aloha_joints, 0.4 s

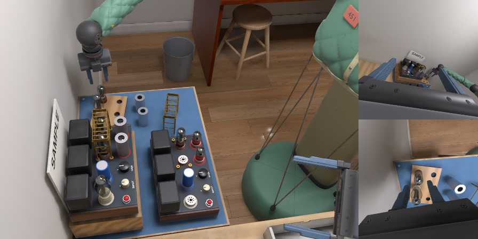R joints 78 51 -91 79 -95 78 -53, 891 -433 142, 0 1 -100, -99 15 0, 46. L joints -32 99 30 123 6 5 -68, 735 369 518, 74 -66 -12, -58 -71 40, 110. Torso joints 784. Base. Camera 1064 509 1061, -31 -54 -78, -89 45 4
[-0.565, 1.725, 0.518, 2.140, 0.109, 0.087, -1.195, 1.00, 1.366, 0.883, -1.584, 1.371, -1.665, 1.366, -0.923, 0.42, 0.784, 0.000, 0.000, 0.000]

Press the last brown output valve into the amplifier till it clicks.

[-0.566, 1.725, 0.519, 2.139, 0.110, 0.087, -1.195, 1.00, 1.351, 0.878, -1.587, 1.364, -1.672, 1.350, -0.923, 0.42, 0.784, 0.000, 0.000, 0.000]
